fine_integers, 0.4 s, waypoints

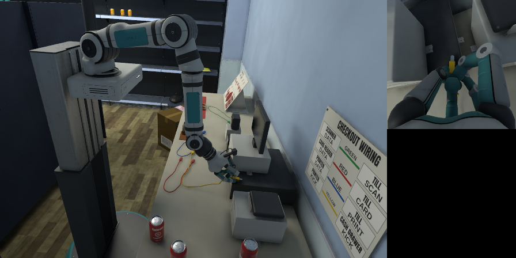R 648 -114 111, 72 4 -69, -64 -32 -70, 23, tips 0 20 116, 19 -10 106, 8 11 149, 15 -19 84, -11 -5 148. Base. Camera 507 -940 760, -5 88 -46, 99 9 5
64771,-11373,11112,-20510,14430,-8470,2310,0,2007,11593,1887,-1018,10604,845,1143,14940,1490,-1928,8373,-1092,-476,14846,0,0,0

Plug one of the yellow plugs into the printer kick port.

64597,-11305,11022,-20514,14434,-8466,2064,0,2257,11245,1886,-1019,10542,493,875,14775,1398,-1890,8958,-691,-161,14626,-1,15,-2
